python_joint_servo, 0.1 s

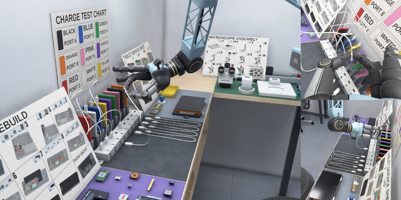R joints -21 59 -37 122 -32 -78 90, 802 2 200, 84 37 -39, 53 -70 48, 0, tips 0 -10 174, 30 107 171, 0 13 177, -30 94 176. Torso joints 592. Base. Camera 640 1054 574, 7 -93 -36, -100 -8 1
arm.servo_j([-0.369, 1.031, -0.650, 2.126, -0.563, -1.353, 1.566])
arm.gripper.move(0.000)
arm.move_thumb(0.000, -0.010, 0.174)
arm.move_index(0.030, 0.107, 0.171)
arm.move_middle(0.000, 0.013, 0.177)
arm.move_ring(-0.030, 0.094, 0.176)
torso.move(0.592)
base.move(0.000, 0.000, 0.000)

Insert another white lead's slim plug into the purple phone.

arm.servo_j([-0.362, 1.026, -0.582, 2.148, -0.392, -1.356, 1.623])
arm.move_thumb(0.000, 0.010, 0.163)
arm.move_index(0.030, 0.108, 0.171)
arm.move_middle(0.000, -0.021, 0.158)
